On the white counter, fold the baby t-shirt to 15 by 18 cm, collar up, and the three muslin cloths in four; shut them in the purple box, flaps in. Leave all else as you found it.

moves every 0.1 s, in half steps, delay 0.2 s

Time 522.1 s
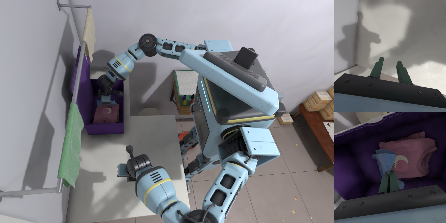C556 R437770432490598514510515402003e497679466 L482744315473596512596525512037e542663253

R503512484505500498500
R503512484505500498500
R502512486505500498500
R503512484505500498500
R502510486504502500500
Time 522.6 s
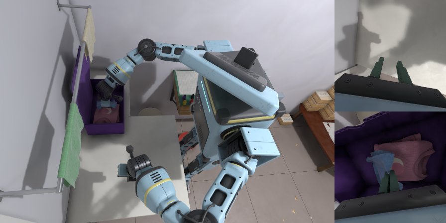C556 R437773428491598519511520403003e495682459 L482744315473596512596525512037e542663253

R502510486504502500500
R502508486505500498500
R500508485505500498500
R500508485505500498500
R501508487
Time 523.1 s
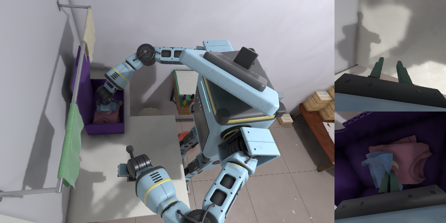C556 R438776424493597523510524403003e495685452 L482744315473596512596525512037e542663253

R501504492503500499500
hold
hold
hold
hold
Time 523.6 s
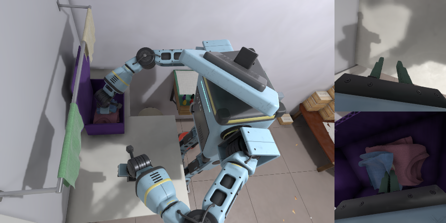C556 R438777422494596526510526404003e495686449 L482744315473596512596525512037e542663253

hold
hold
R501504494
R500506489
R501506487
R501504492500500500510
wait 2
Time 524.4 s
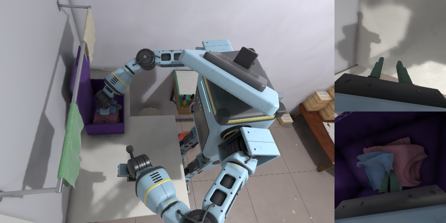C556 R438778420494597525510526404004e495688447 L482744315473596512596525512037e542663253

hold
R500500500500500500513
hold
hold
hold
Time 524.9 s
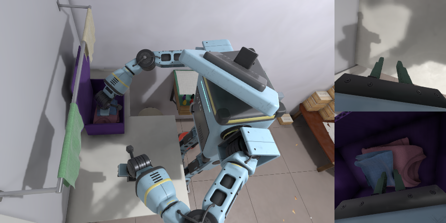C556 R438778420494597525510526404026e495688447 L482744315473596512596525512037e542663253

hold
R500500496498500499500
R501502494496500498500
R501502487494500499500
R502504486492500499500
R502504481490500498500
R502506479488500497500
